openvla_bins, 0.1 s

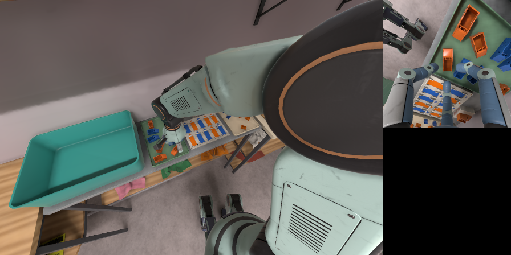R -68 75 591, 1 56 83, -40 -76 52, 41, tips 0 -28 147, 25 14 146, -25 14 146. Camera 592, 0 -56 -83

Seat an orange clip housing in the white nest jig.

128 129 129 128 128 128 74 128 128 128 128 128 128 128 128 128
